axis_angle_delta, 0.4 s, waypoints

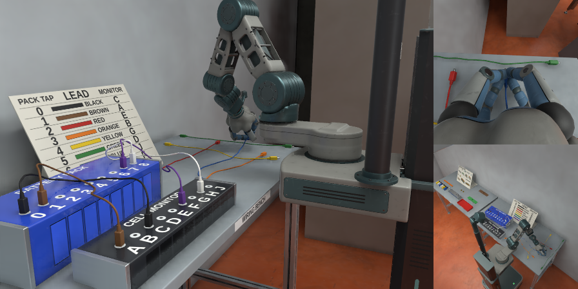R 446 -329 54, 1 -76 -65, -74 43 -52, 3, tips 0 -5 157, 11 0 158, 0 18 156, -17 0 155. Base. Camera -119 1043 360, 45 -87 -23, -89 -46 -1

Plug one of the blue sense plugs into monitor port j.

position: 1.9 2.5 4.8; rotation: 0.17 -0.67 -0.72 6.9; gripper: 0.0; thumb: 0.0 2.2 -1.5; index: -3.3 0.0 -2.5; middle: 0.0 -2.9 -1.9; ring: 2.8 0.0 -1.9
base: 0.0 0.0 0.0
